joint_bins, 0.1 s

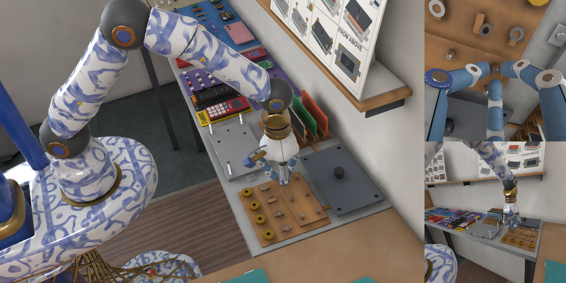R joints 26 36 1 99 -2 45 -97, 497 -203 894, -1 -1 -100, 28 96 -1, 15, tips 0 -16 147, 14 8 147, -14 8 147. Torso joints 541. Base. Camera 189 -840 1695, 18 72 -68, 91 -38 -17

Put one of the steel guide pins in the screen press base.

127 129 127 129 127 125 130 20 128 130 128 126 127 128 130 127 128 128 128 128 128
